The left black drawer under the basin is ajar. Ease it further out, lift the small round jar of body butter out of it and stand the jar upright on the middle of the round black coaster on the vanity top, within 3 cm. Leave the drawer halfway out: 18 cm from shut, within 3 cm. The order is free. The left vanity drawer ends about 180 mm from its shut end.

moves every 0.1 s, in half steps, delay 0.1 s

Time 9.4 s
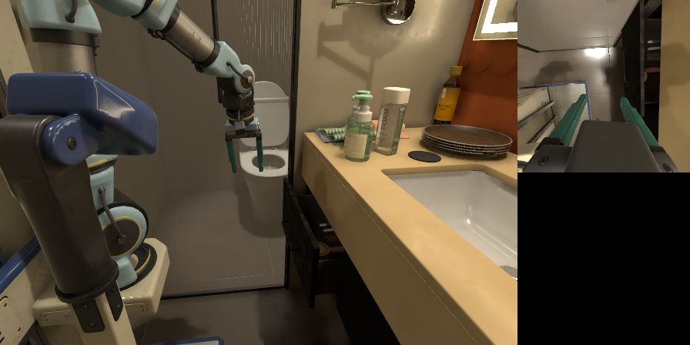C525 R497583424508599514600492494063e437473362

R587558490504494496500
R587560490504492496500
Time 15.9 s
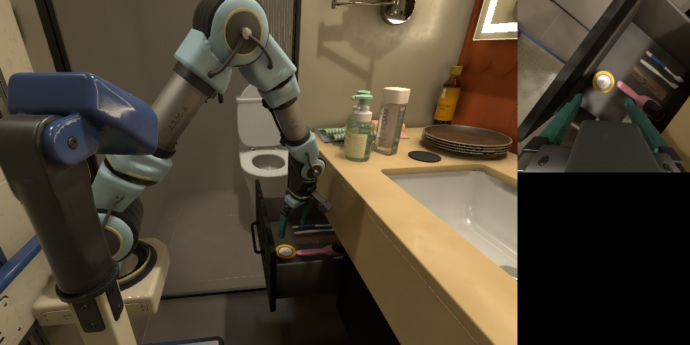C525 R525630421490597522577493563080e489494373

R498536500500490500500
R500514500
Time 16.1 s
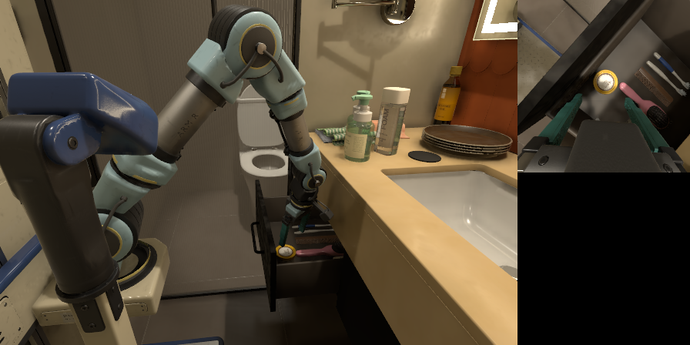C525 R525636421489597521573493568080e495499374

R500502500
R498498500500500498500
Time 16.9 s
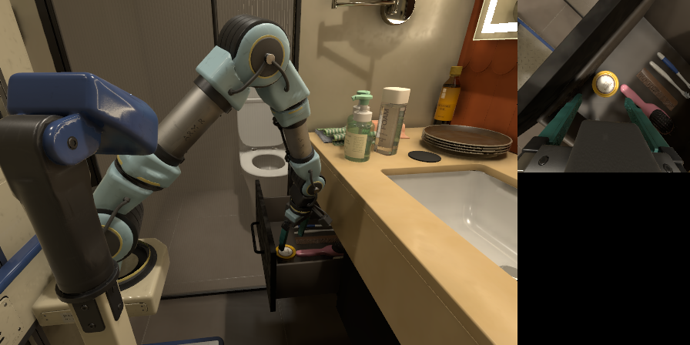C525 R524643424488597523574493567080e500505375

R493562518506502504500
R493554514506502504500
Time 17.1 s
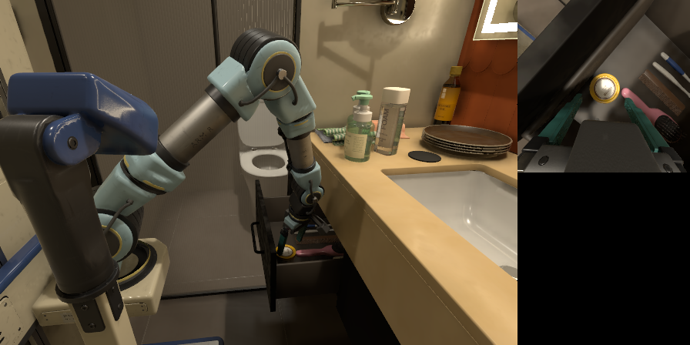C525 R523649425487596524575493566080e503508376

R495546510
R495538508504500502500
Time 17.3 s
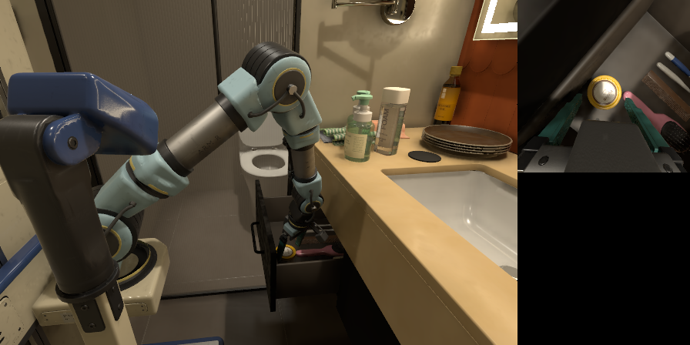C525 R523656427485595526575494565080e509515376

R498524506
R500510502
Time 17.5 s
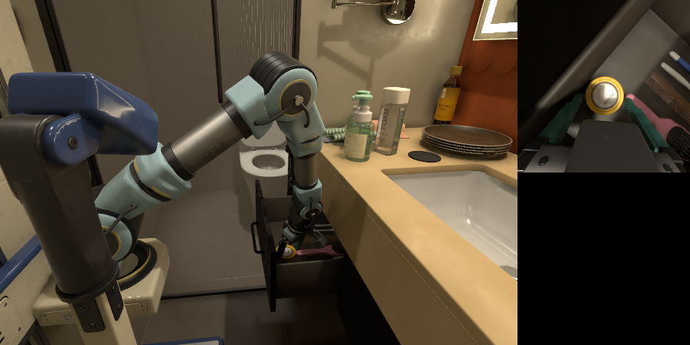C525 R522658427484595527575494566080e511517376

hold
hold
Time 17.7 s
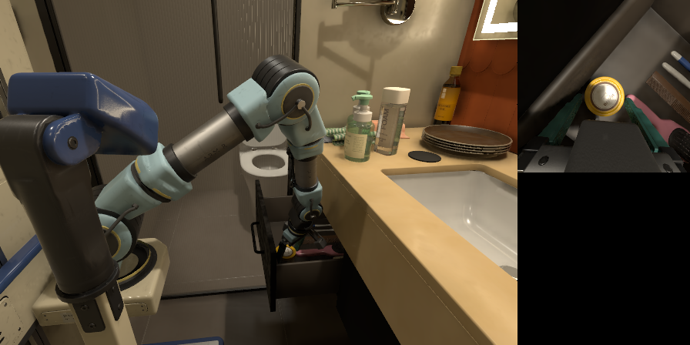C525 R522659428485595527575493566080e512519376

R500498500500500500496
hold
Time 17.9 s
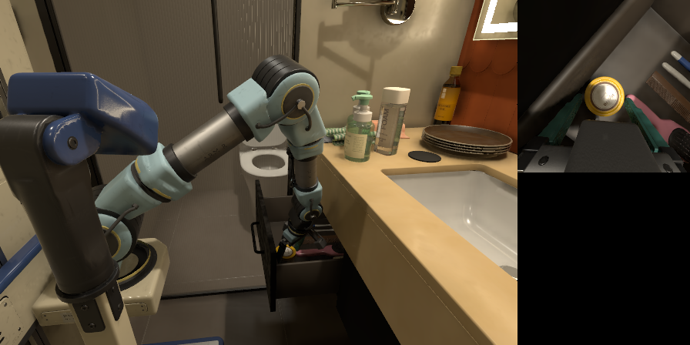C525 R522659428485595527575493566076e512518376

R500498500500500500496
hold
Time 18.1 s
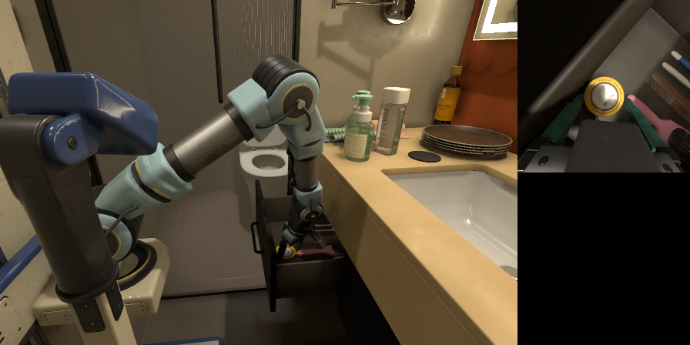C525 R522659428484595527575493566072e512519376

R498498498500500500496
hold
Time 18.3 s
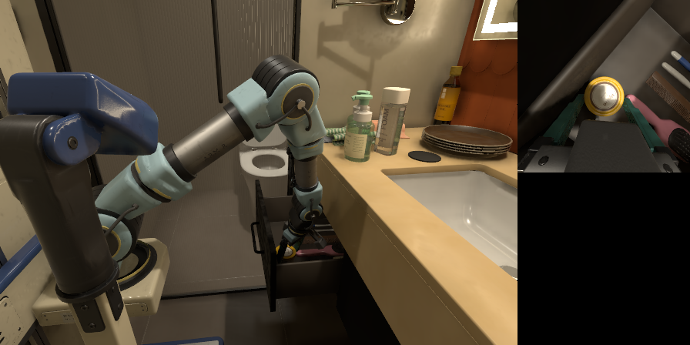C525 R522659428484595527575493566071e512518376

R500498500500500500496
hold
R500498500
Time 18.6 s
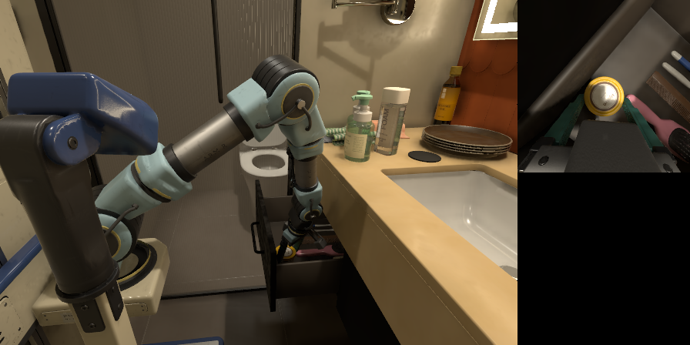C525 R522659428485595527575493566070e512518376

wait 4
R498498500
hold
hold
hold
R498496500
R498490500e498490502
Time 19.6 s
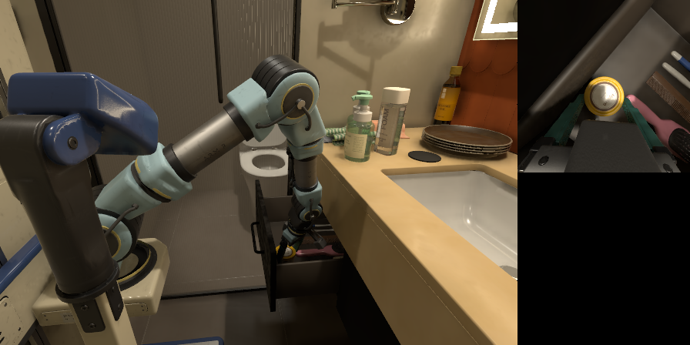C525 R522659428484595527575493566070e511518376

R500480498e500480500
R500468498e500470500
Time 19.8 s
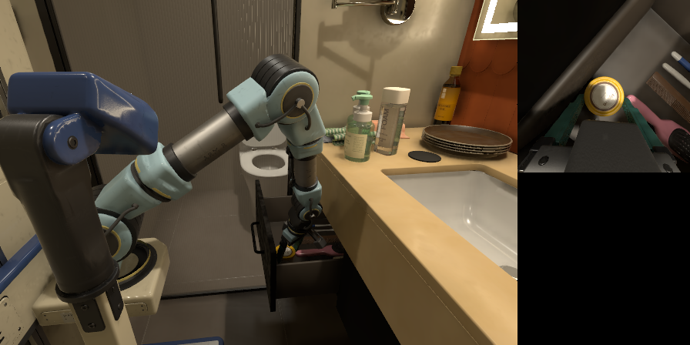C525 R522658428484595527575494566070e511516376

R500460500e500462498
R500452500e498454498
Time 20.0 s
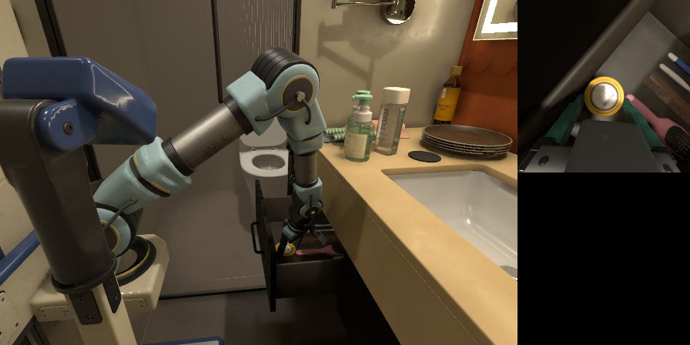C525 R522654428484595527575494566070e511512376

R500444500e494448498
R500448500e494450498
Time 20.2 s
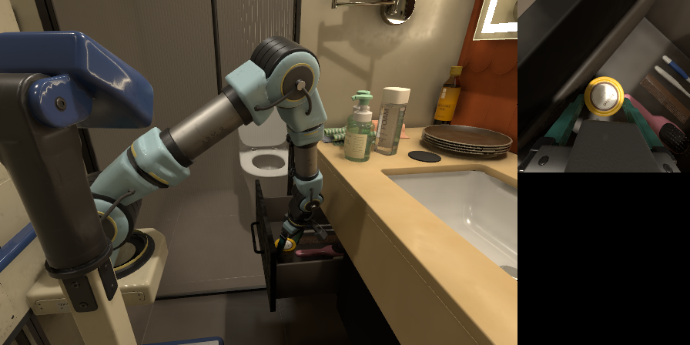C525 R522649428485595527575493566070e511507376

R498458500e500460500
R500458498e500458498
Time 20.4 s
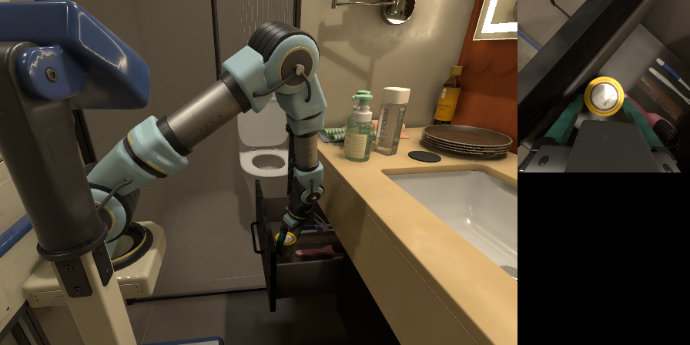C525 R522644428485595527575493566070e510502376

R500458498e500460498
R500460500e500462500
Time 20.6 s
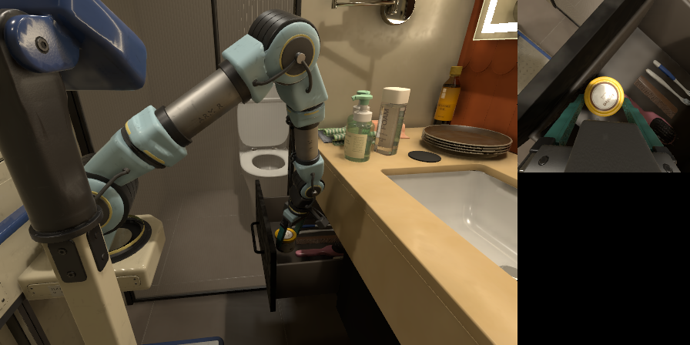C525 R522640428484595527575494566070e510500376

R498458500e500460500
R500458500e500460500
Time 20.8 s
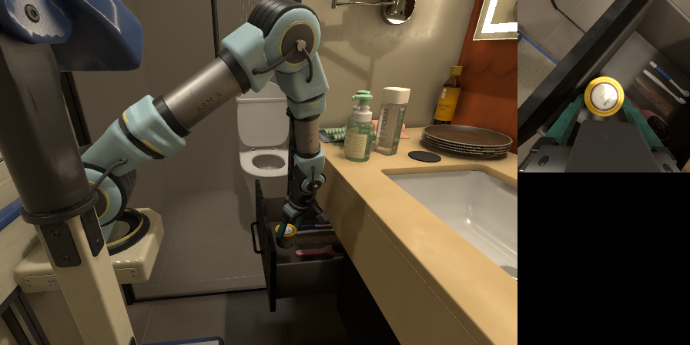C525 R522635428484595527575494566070e510493376

R500460500e502462498
R498458500e500460498
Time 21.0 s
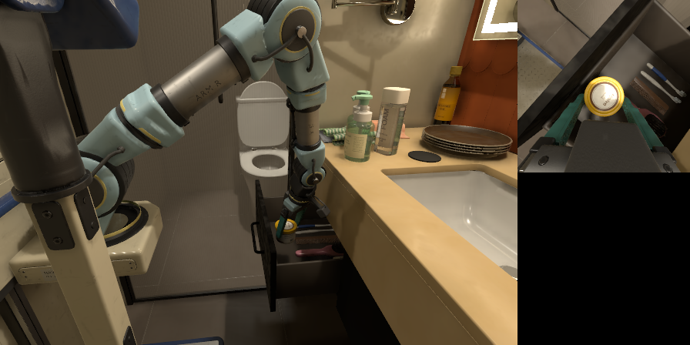C525 R522632428485595527575493566070e510491376

R500458500e500458500
R500456500e500458500
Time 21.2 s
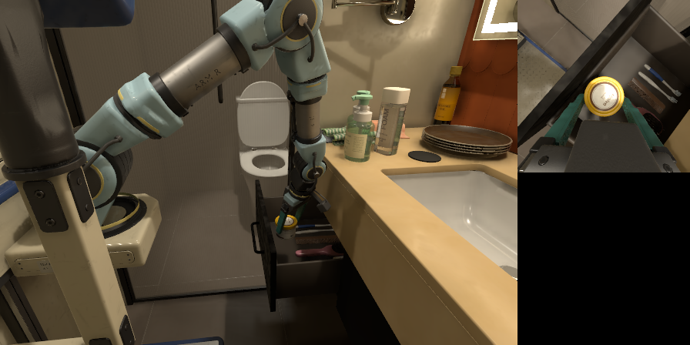C525 R522626428485595527575493566070e510485376

R500456500e500456498
R498454498e500456498
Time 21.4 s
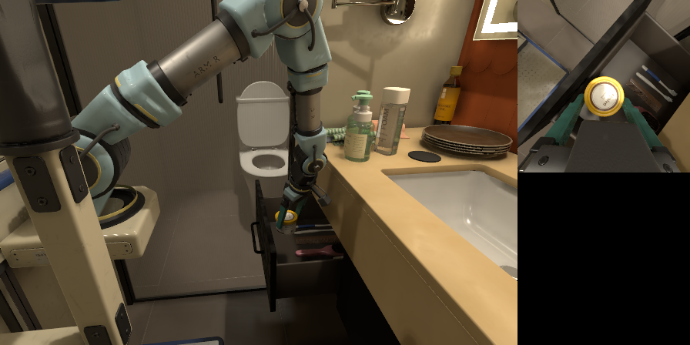C525 R522622428484595527575494566070e511480376

R498456498e500456500
R500454500e500456500
